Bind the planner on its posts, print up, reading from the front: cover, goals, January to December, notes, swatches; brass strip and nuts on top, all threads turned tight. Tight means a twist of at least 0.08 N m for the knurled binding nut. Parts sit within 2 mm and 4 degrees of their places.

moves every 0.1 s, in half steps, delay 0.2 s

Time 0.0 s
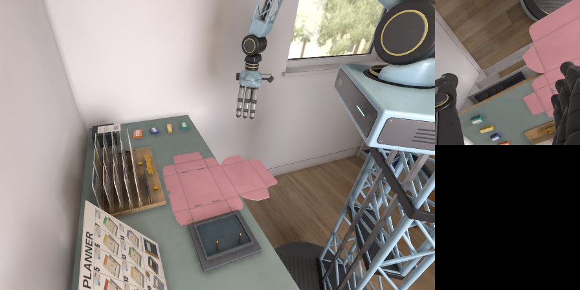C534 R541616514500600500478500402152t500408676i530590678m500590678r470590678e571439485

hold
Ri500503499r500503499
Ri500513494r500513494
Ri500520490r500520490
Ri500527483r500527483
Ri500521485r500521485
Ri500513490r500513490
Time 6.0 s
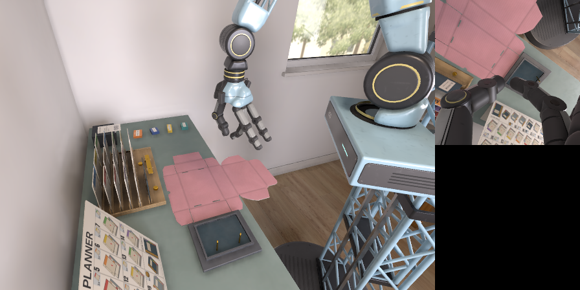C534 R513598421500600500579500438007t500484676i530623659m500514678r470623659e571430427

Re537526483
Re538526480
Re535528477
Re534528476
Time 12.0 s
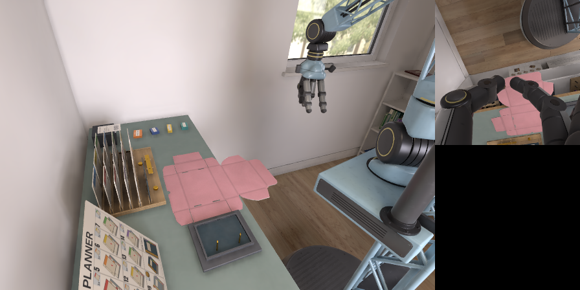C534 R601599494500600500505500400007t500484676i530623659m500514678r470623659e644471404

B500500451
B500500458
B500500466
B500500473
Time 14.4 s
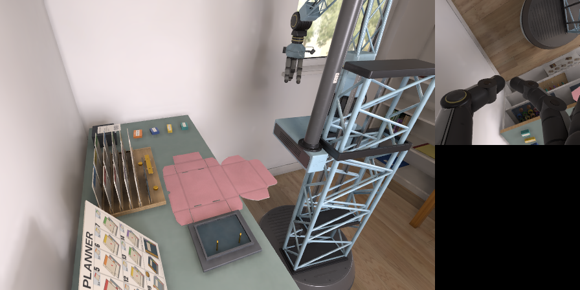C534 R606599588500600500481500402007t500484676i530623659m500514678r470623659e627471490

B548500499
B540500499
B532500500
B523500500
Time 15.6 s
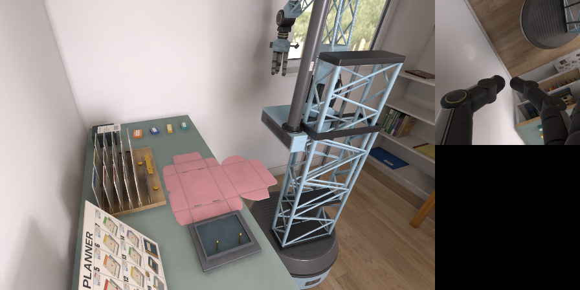C534 R594599614500600500485500401007t500484676i530623659m500514678r470623659e619471518

B507500538
B508500544
B509500549
R497500500 B510501554
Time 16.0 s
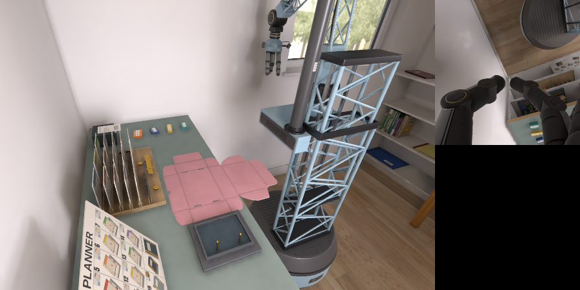C534 R583599613500600500495500400007t500484676i530623659m500514678r470623659e617471519

B510501558
B511501562
B512501565
B513501569
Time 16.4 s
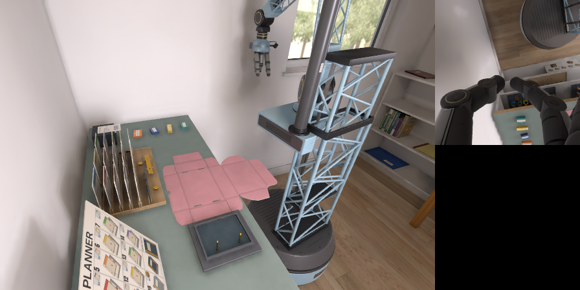C534 R560599606500600500514500401007t500484676i530623659m500514678r470623659e611471521

B513501572
B514501575
B514501577
B515501579
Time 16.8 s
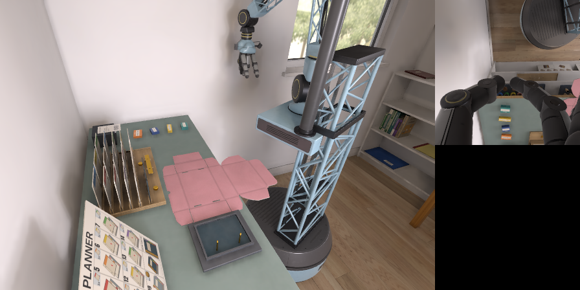C534 R540599596500600500532500405007t500484676i530623659m500514678r470623659e606471522

B515501581
B515501582
B515501582
B515501582
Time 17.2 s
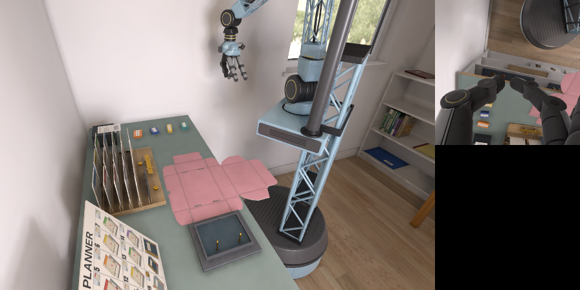C534 R514599576500600500556500417007t500484676i530623659m500514678r470623659e597471521

B515501582
B515502582
B514502580
B514501577
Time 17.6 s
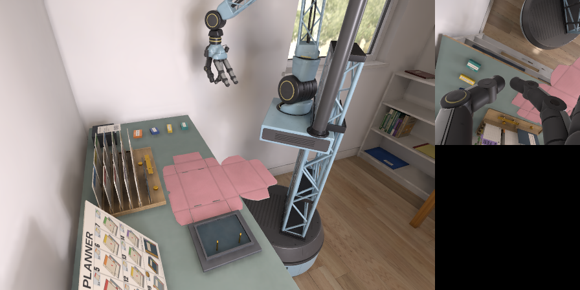C534 R498599555500600500572500431007t500484676i530623659m500514678r470623659e592471520

B514501575
B514501574
B513501571
B512501567
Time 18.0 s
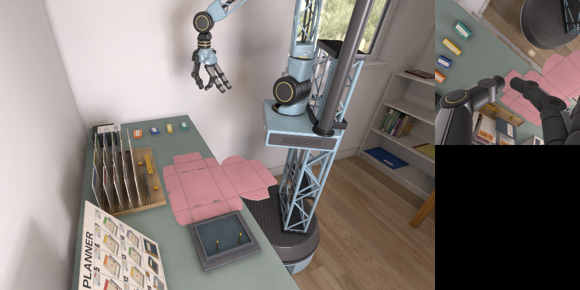C534 R486599529500600500586500450007t500484676i530623659m500514678r470623659e586471516

B512501564
B511501560
B510501556
B509501551
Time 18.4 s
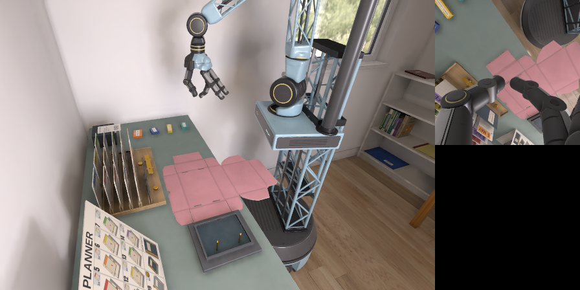C534 R481599505500600500595500468007t500484676i530623659m500514678r470623659e581471512

B508501546
B507501540
B507501535
R500500503 B506501530
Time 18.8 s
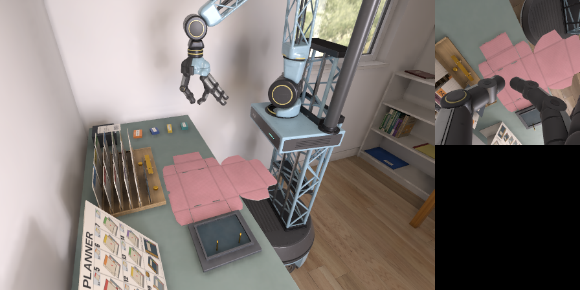C534 R481599485500600500599500483007t500484676i530623659m500514678r470623659e578471508

B504501524
B503501518
R501498502 B502501513
hold
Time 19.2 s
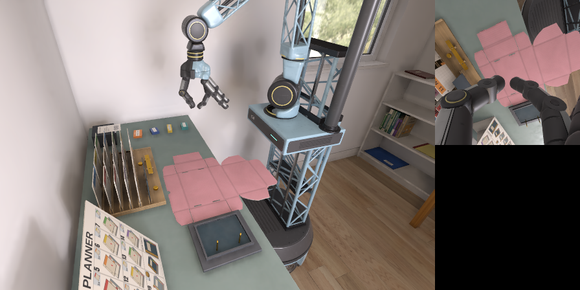C534 R481599477500600500600500490007t500484676i530623659m500514678r470623659e576471506

hold
R497500500 B500500500
R475506496499496498500
R453514492499490498500
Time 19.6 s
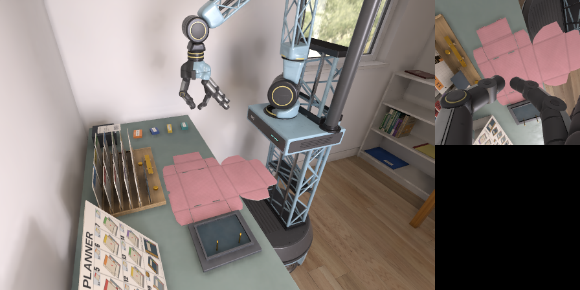C534 R482599475500600500600500492007t500484676i530623659m500514678r470623659e576471505

R430520491498486497500
R419522489497484495500
R412524487497484495500
R406528486498482497500
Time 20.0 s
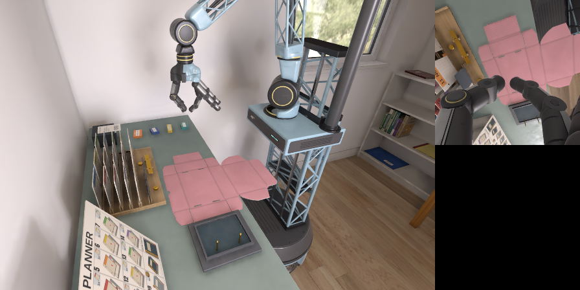C534 R471601474502600499600498499007t500484676i530623659m500514678r470623659e563472510

R405526484496482498500
R405526484496482498500
R405526487496482498500
R405528487498482497500
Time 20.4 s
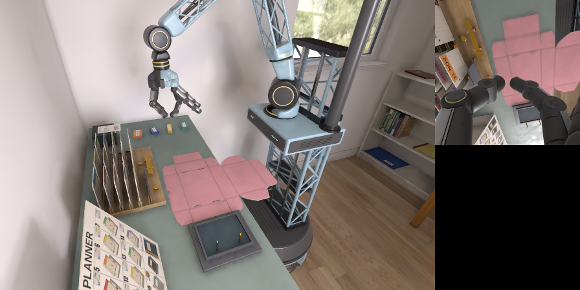C534 R451607470506600497599494513007t500484676i530623659m500514678r470623659e537478517

R403528486496484498500
R405528484496484498500
R408528485496484498500
R408532482497484500500
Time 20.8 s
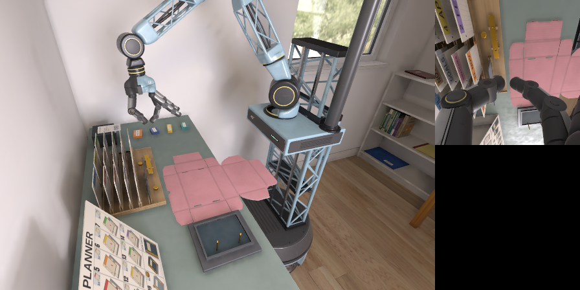C534 R430613468510599496596491526007t500484676i530623659m500514678r470623659e514490521

R410538478497488500500
R415542477500492500500
R430542479500496500500e435566492
R450534482e450556506
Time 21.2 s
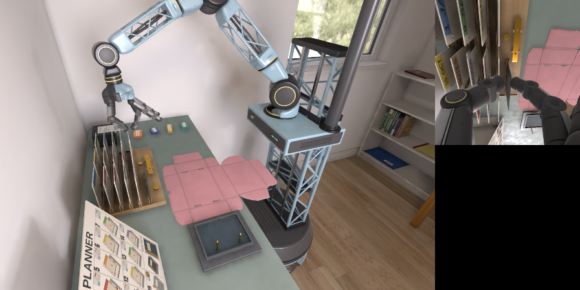C534 R411620463514599496593489536007t500484676i530623659m500514678r470623659e495504521

R473520490e473534510
R489506495
hold
hold
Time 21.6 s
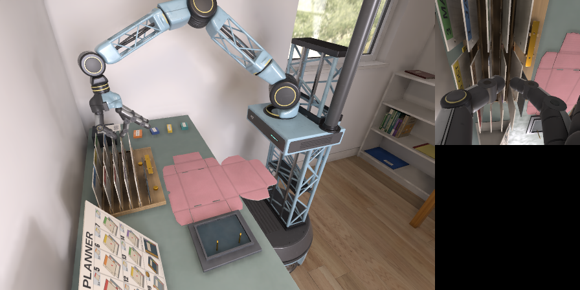C534 R401627460514599496592488537007t500484676i530623659m500514678r470623659e483517520

R503516500
R504530499
R505538497
R503536498
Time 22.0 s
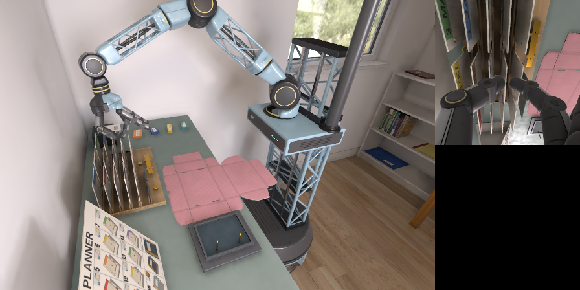C534 R402629460513599496592489537007t500484676i530623659m500514678r470623659e483517520

R503538498
R502536499
R503530500
R500520500
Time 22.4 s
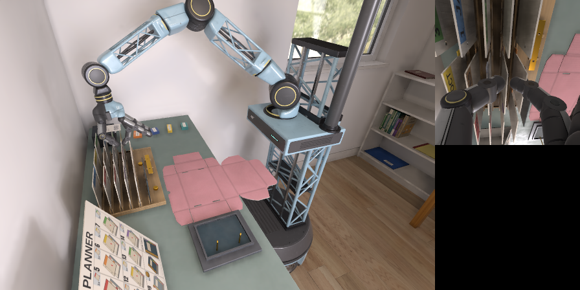C534 R402637460513599496592489537007t500484676i530623659m500514678r470623659e481520520

R500510500
hold
hold
hold
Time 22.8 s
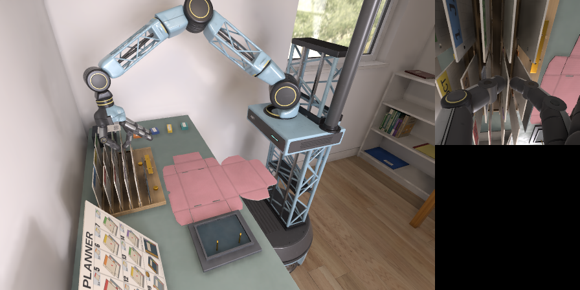C534 R402640460513599496592489537006t500485676i530623659m500514678r470623659e480521520

R500504500t500503500i500502498m500496500r500502498
Rt500504500m500495500
R500504500m500494500
Rt500499500m500499499
R500494500t500505498i500501499m500489495r500501499
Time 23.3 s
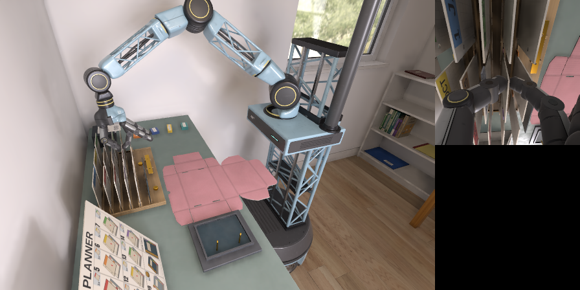C534 R402641460513599496592489537000t500488675i530622660m500511679r470622660e480522520

R500486500t500512494i500498502m500479489r500498502
R500466500t500517491i500494505m500472485r500494505
R500446500i500492506m500474486r500492506
R500422500t500517492i500492506r500492506
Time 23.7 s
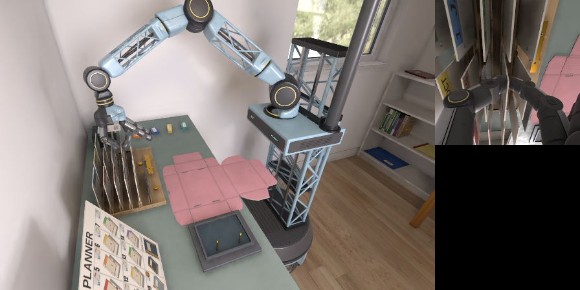C534 R402639460513599496592489537000t500488675i530620661m500509677r470620661e480521520

R500408500i500493505r500493505
R500402500i500493505r500493505
R501400502
R507402503
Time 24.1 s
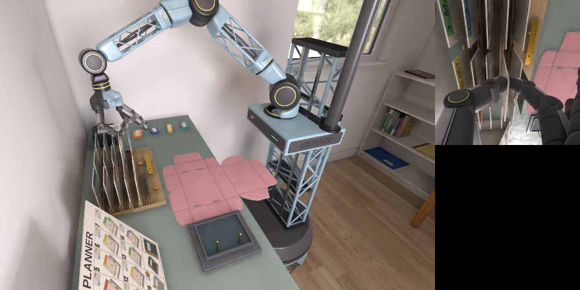C534 R402619460513599496592490537000t500489674i530609669m500509677r470609669e486513520

R515406507i500499500r500499500
R538420515
R555436522i500499500r500499500e554452528
R542462517i500496502r500496502e536470526
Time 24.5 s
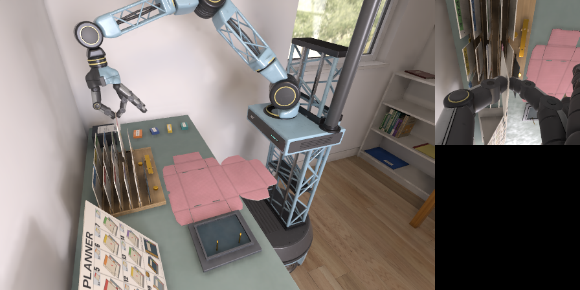C534 R405601461513599496592490537000t500489674i530606672m500509677r470606672e492508520

R515488507i500494503r500494503
hold
Ri500495502r500495502
R506498495499500498500t500514494i500495502m500477488r500495502
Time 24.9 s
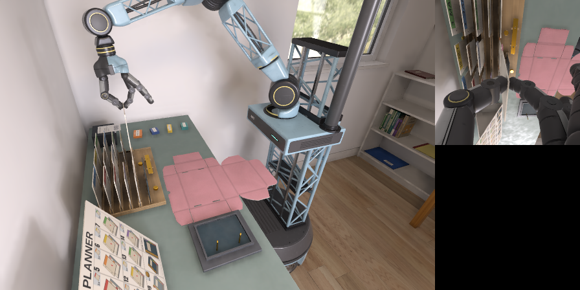C534 R411595463513599496592489537000t500489674i530601674m500509677r470601674e499501524

R528504467491498494500t500510496i500495502m500483492r500495502e491514529
R552510438480494490500t500507497m500488494e480528554
R562512428475492486500t500505498i500498501m500491496r500498501e474538560
R566510423474492484500t500504498m500493497e470542554
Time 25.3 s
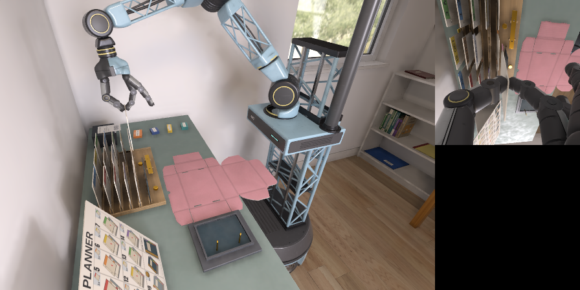C534 R417596456517598490591488539000t500489675i530595676m500509677r470595676e497504530

R567512422476492483500t500503499i500501500m500494498r500501500e464552553
R566512423474492484500t500502499i500504498m500495498r500504498e464552546
R564512425474492484500i500507497m500496499r500507497e458562545
R567510422474492484500t500502500i500509495r500509495e458562535
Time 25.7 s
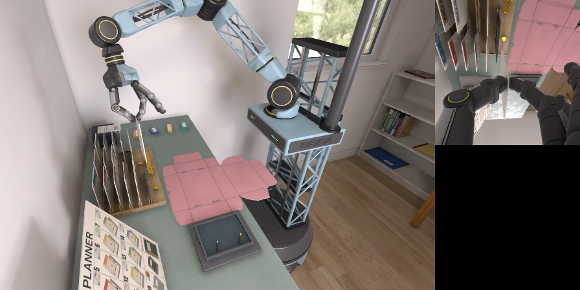C534 R430598442527593477588486546000t500488675i530595676m500510678r470595676e492510537

R566512423474492484500i500509495m500497499r500509495e464554521
R564512422474492484500t500502500i500508495r500508495
R566514421474492484500i500507496r500507496
R566514421474492484500t500502499i500505497m500497499r500505497
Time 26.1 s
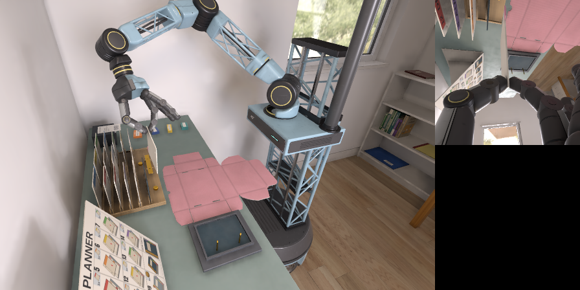C534 R446601423539583461583486554000t500487676i530606670m500510678r470606670e483524544

R567514422474492484500i500504497r500504497
R566514421474492484500i500503498m500498499r500503498
R566514421474492484500i500503498r500503498
R564514422474494484500
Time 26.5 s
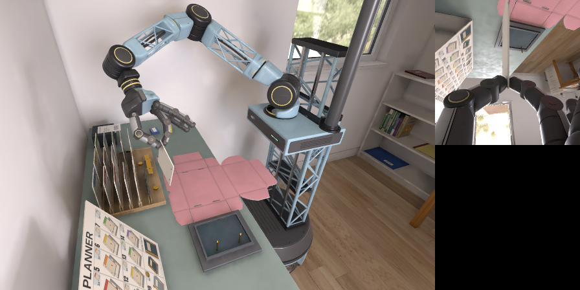C534 R458603408549572452578488561000t500488676i530612667m500510678r470612667e477532543

R566514421475494486500i500501499r500501499
R566516421475492486500t500501499
R568514419474492484500i500501499r500501499
R564516422474494484500
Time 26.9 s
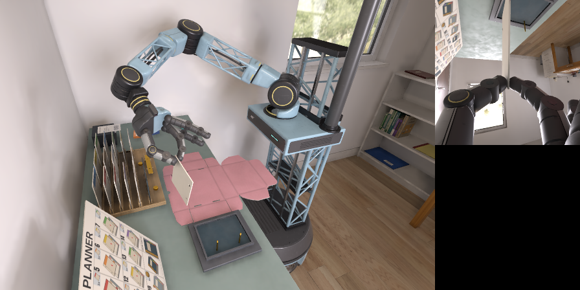C534 R474606389560555443573491568000t500488676i530614665m500511678r470614665e467550538

R555514433478494486500e465598468
R543510450483496490500e471602477
R522506472491498494500e483570490
R509502491e493532497
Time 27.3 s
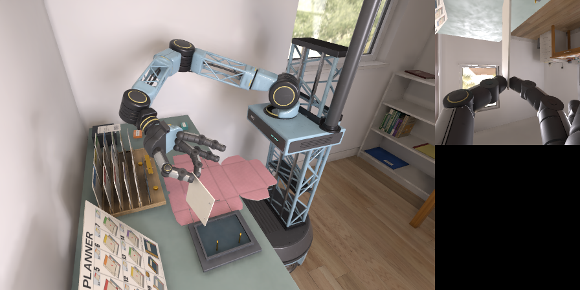C534 R485608376567542439569495572000t500487675i530615665m500510678r470615665e461565532

hold
R500500500
R500500500497500500500
R500500500491500494500e494550509
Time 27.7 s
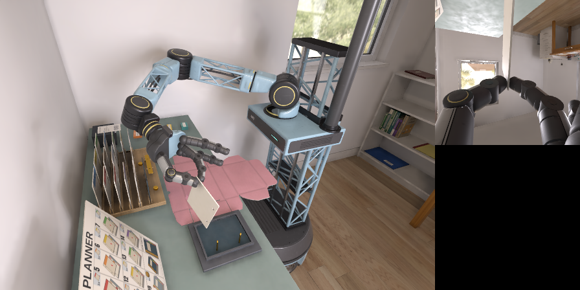C534 R487609374568539438568495573000t500487675i530615665m500510678r470615665e458574530

R498502501486500488500e491596514
R497504502484500484500e492620513
R500502500484500484500
R500502500489500491500e501578504
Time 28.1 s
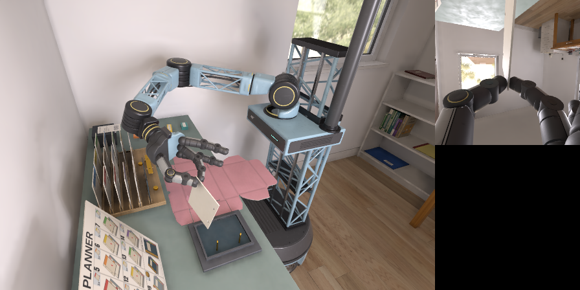C534 R487609374570531436568497573000t500487675i530615665m500510678r470615665e457584532

hold
hold
hold
Rt500503499i500501499m500495498r500501499e500510500
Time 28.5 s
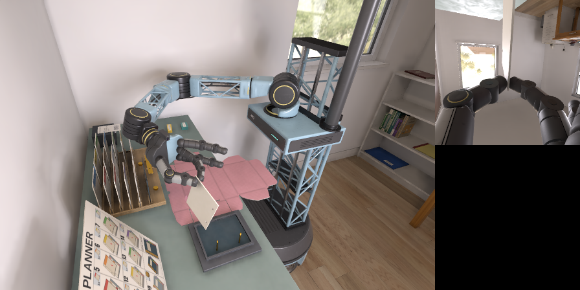C534 R487609373572523434568498573000t500487675i530615665m500510678r470615665e457600533

R501500502500502497500t500509496i500499501m500486493r500499501e501522502
R501506502504504492500t500516492i500495504m500475487r500495504e502532503
R501512504508508484500t500519491i500493505m500471484r500493505
R501522504512512476500i500492505r500492505
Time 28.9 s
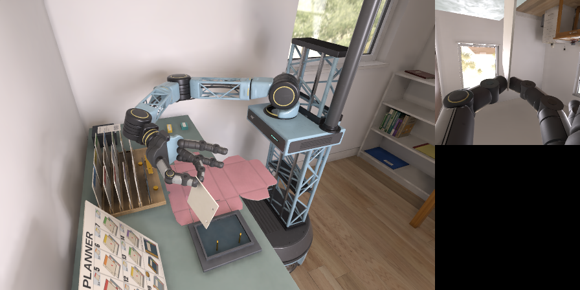C534 R487609374571522434569497573000t500488675i530615665m500509677r470615665e457602533

R502526506515514472500t500518491i500492505r500492505
R502528506516514471500i500492505r500492505
R502528506516514471500i500492505r500492505
R500528507516514471500i500493503r500493503
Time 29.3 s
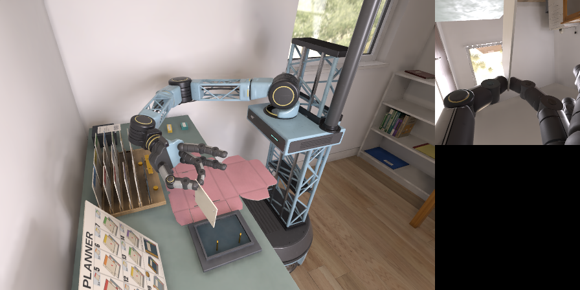C534 R488614374569517429572477565000t500489674i530605671m500509677r470605671e458607537

R502528506515516470500
R502530506518516470500i500497501r500497501
R501530509518514470500i500498501r500498501
R503530508516514471500
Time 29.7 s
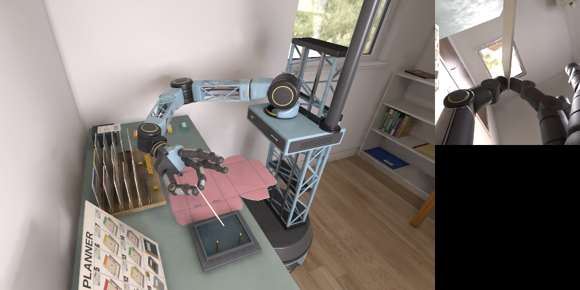C534 R488620375563511423571454553000t500489674i530597675m500509677r470597675e460611542

R500530507516516471500
R502532506516516471500
R503534508516514471500
R501536509515514470500
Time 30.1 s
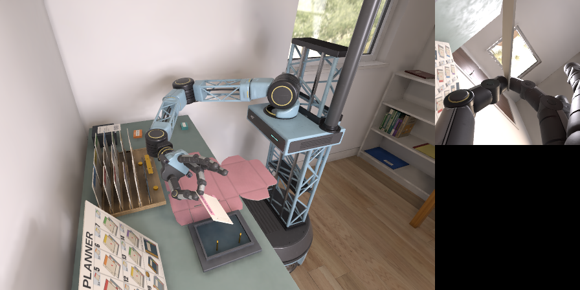C534 R488626377556507418564433538000t500489674i530595676m500509677r470595676e462613548

R501538509516516471500
R503538508518516470500
R504540509518514470500
R504540509516514471500
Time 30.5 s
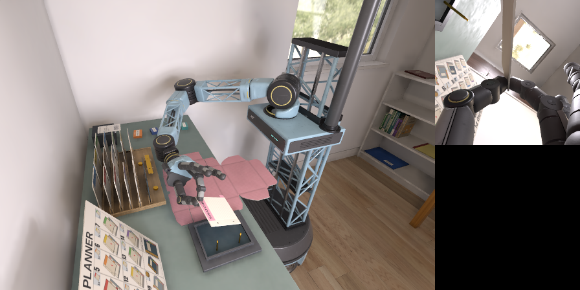C534 R488635379547506412548415520000t500489674i530595676m500509677r470595676e464616554

R501540509516516471500
R501540509516516471500
R501540509516514471500
R503542508518514470500
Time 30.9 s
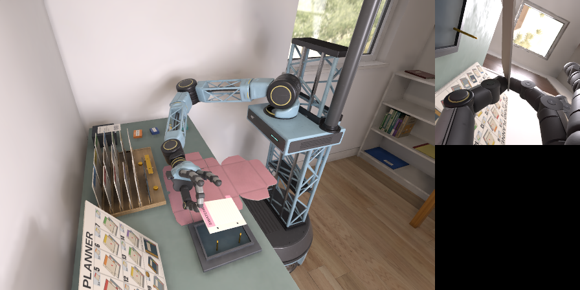C534 R488644380538507408529404505000t500489674i530595676m500509677r470595676e466618558

R503540508516516471500
R503532508514512475500
R502522506510508483500
R501514502506504491500
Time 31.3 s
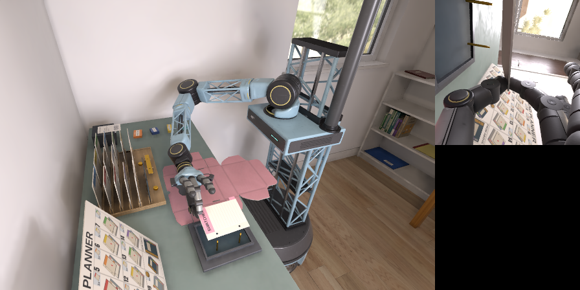C534 R489651382531510406510401493000t500489674i530595676m500509677r470595676e467619560

R500504500503502498500
hold
hold
R506510498500502500500
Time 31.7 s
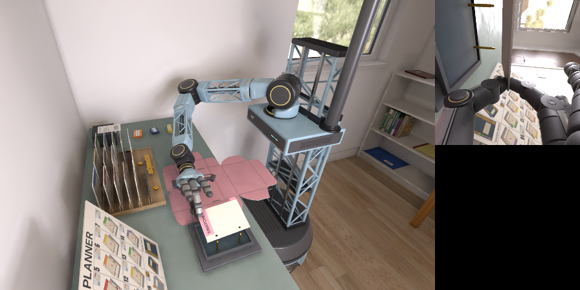C534 R489654382529512405504401488000t500489674i530595676m500509677r470595676e468619561

R509518496497506500500
R509518496
R506512498
R503506498500502500500
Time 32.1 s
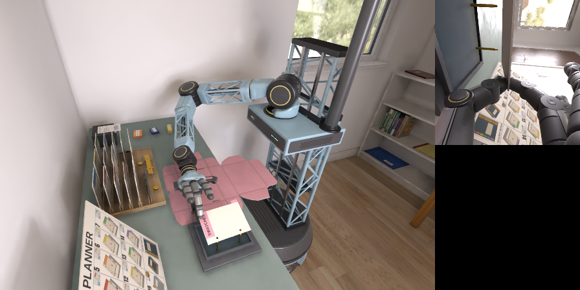C534 R490656382527511404504401489000t500489674i530595676m500509677r470595676e469623561

hold
hold
hold
R500502503
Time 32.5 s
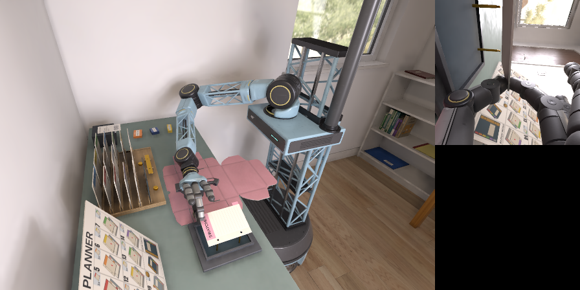C534 R490657381526511404504401489000t500489674i530595676m500509677r470595676e470626561

R500504503
R498508501
R500510500
R500514500
R500514500
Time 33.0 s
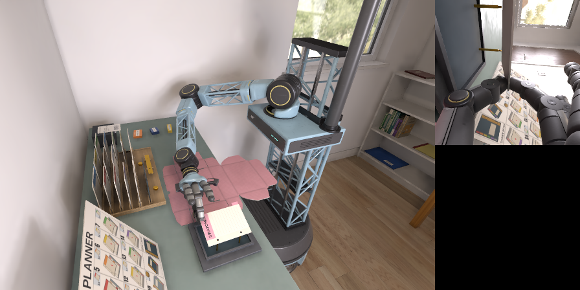C534 R490658382526511404504401489000t500489674i530595676m500509677r470595676e470627561

R500512500503500500500
R502508499507500503500
R503506498508500504500
R500504497508500504500
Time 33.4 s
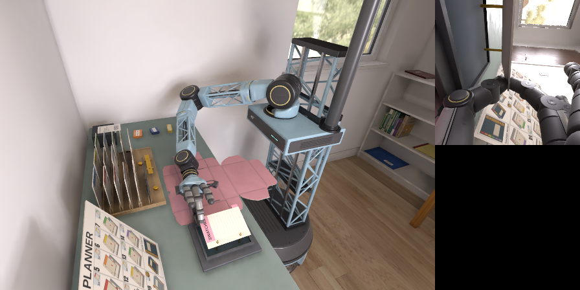C534 R490661382526512404504401489000t500489674i530595676m500509677r470595676e470628561

hold
R500500500503500500500
hold
hold
